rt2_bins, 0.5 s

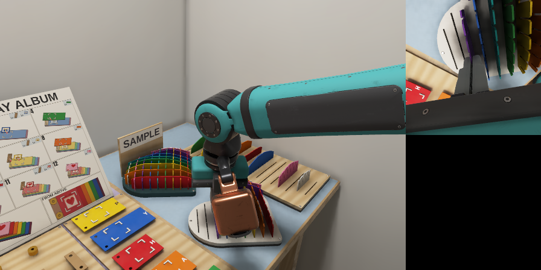R 420 389 53, 9 0 -100, 4 -100 1, 1. Base. Camera -108 450 482, 90 -4 -44, -3 -100 3

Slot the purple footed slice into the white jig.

0 131 129 124 128 144 128 255 128 128 128
